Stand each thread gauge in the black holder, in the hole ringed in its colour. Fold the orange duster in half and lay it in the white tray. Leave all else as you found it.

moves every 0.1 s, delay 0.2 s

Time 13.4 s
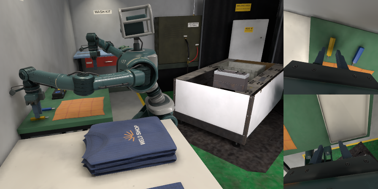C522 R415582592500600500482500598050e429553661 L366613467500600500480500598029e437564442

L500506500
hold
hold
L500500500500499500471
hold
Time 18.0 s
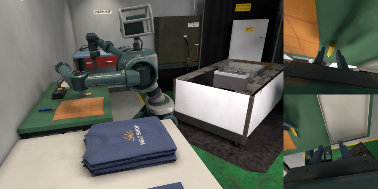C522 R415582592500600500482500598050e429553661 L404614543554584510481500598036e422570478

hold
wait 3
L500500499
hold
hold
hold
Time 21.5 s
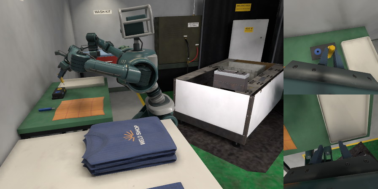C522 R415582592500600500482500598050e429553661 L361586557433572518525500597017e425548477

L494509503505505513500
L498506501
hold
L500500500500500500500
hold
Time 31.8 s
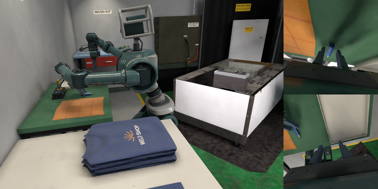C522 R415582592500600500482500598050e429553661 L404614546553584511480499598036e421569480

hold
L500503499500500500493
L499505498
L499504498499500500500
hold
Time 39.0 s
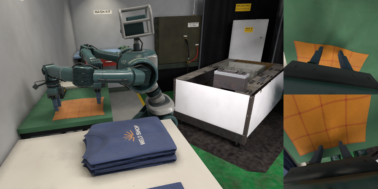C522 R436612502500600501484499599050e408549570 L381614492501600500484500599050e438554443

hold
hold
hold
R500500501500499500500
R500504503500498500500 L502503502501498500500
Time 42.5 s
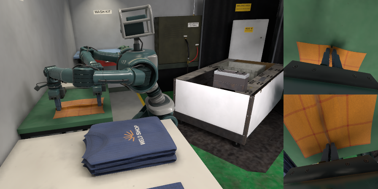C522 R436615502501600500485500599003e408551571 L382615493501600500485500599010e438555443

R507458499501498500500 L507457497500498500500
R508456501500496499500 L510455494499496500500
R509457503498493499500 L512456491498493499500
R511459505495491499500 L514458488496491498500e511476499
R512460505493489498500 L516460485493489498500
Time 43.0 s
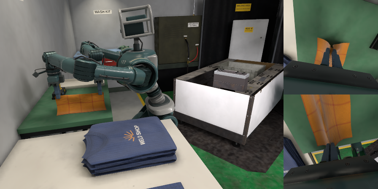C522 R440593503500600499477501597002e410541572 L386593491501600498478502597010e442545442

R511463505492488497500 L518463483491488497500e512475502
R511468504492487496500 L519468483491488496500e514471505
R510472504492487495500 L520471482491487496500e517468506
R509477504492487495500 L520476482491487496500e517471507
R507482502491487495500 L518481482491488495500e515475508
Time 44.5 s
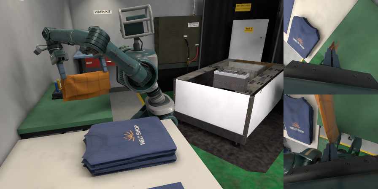C522 R448567507521594474442533575002e406542583 L404567473522594473442535574003e456520447

hold
B501497495
B503491487
B504485479
B505480472
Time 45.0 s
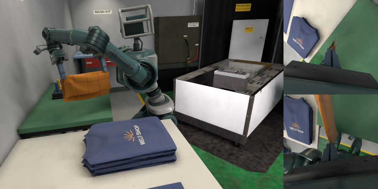C522 R447567509520594474444533576002e406542586 L402567476521594473444534575003e453520449

B507475466
B508472460
B508468455
B508466451
B509465450
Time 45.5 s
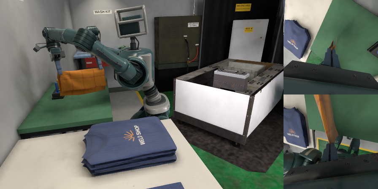C522 R436567530516594471455533583002e406542612 L387567504517594470455534582003e434520470

B509465450
B509465450
B508467453
B508469456
B507473461
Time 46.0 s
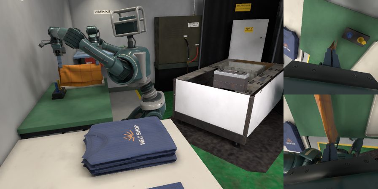C522 R426567561511594469471533590002e413542647 L373567545511594467471535589003e413520502

B506477467
L500500499 B505482474
B504487482
B502492489
hold
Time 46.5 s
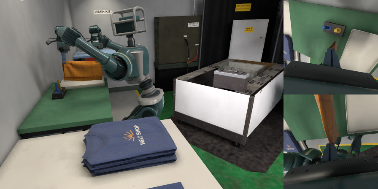C522 R423567581507594467482533593002e420542668 L369567571507594466482535592003e403520524

hold
hold
hold
hold
hold
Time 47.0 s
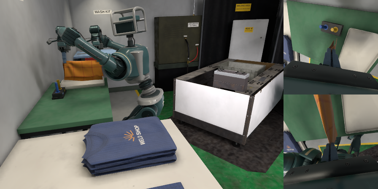C522 R423567582507594468483533593002e420542669 L369567572507594466482535592003e403520525

hold
hold
hold
hold
hold
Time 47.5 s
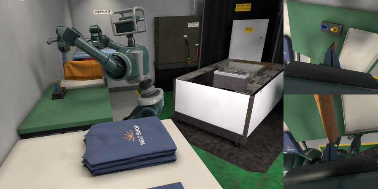C522 R423567582507594468483533593002e420542669 L369567572507594466482535592003e403520525

hold
hold
hold
hold
hold
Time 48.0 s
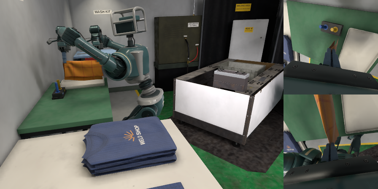C522 R423567582507594468483533593002e420542669 L369567572507594466482535592003e403520525

R493502504 L493502504
R485505509499501500500 L485505509500501500500
R478512513 L478513514
R477520514 L476521516
R484529510 L483530511
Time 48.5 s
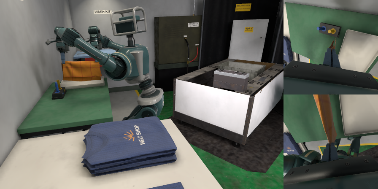C522 R417570586506594467483534593002e420545673 L363569576507594466483535592003e399522530

R493536508 L492536508
R497535513 L496535513500501501500e492510510
R496530523 L496530523
R495524531 L496524531
R495519535 L495519535501500500500
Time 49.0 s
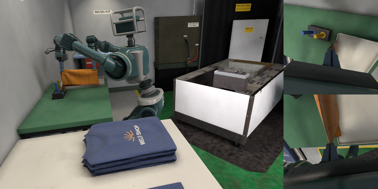C522 R412587593506594467483534593002e420557682 L357587584506594466484535592003e394529538

R495517536 L494517536
R494517537501500500500 L494517537502500500500
R494518536502500500500 L494518536502500501500
R495520535503500500500 L494521535502500501500
R495524532503500500500 L494525532503500501500
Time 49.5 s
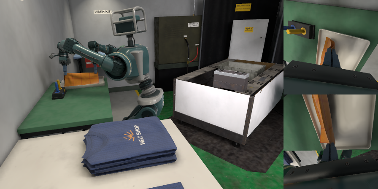C522 R408598613506594468483533593002e428566699 L354597604506594468484533593003e390538557

R495527528503500500500e515510516 L495527527504500501500
R497524519503500500500 L496524519
R498517511 L498518512502500501500
R499509505 L499509505
R500503501501501500500
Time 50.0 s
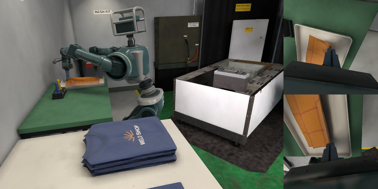C522 R406610626505596472483528594002e435572707 L352610616505596472483528594003e390548569

hold
hold
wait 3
L499499499
hold
hold
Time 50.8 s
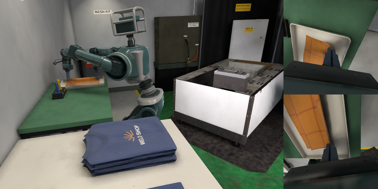C522 R406611626505596473484528595002e435572707 L352611617504596473483528595003e390548569

hold
R500499501500499500522 L500500500500500500521
R500498500 L500499500
R500495500 L500495500
R500490500500500500540 L500490500500500500540
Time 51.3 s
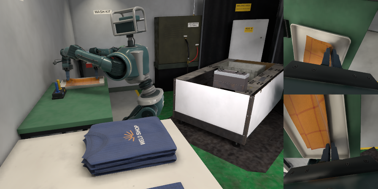C522 R406611626505596473483528595014e435572707 L351610616505596473483528595017e390548569

R501480500500501500540 L501480501500500500540
R502469500500501500538 L502469501500500500537e507484502
R505458501500500500500 L506457500e509478502
R508452501 L509452500e510478502
R508460501 L508459501e509483503
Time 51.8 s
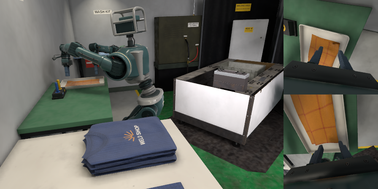C522 R407597627505596473484528595059e434565706 L352596617504596473483528595060e392541569

R506471501 L506471501
R503485501 L504486501
hold
hold
hold
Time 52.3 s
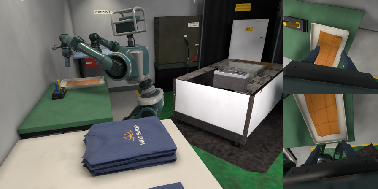C522 R410583627505596473483528595070e435558705 L355583617504596473483528595070e395535570

hold
hold
hold
hold
hold
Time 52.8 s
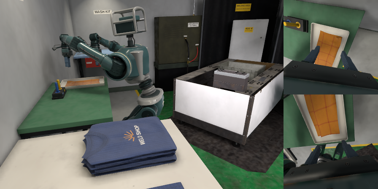C522 R410583627505596473483528595070e435558705 L355583617504596473483528594070e395535570

hold
hold
hold
hold
hold
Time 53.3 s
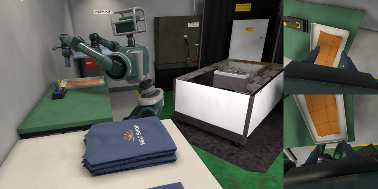C522 R410583627505596473483528595070e435558705 L355583617504596473483528594070e395535570

done
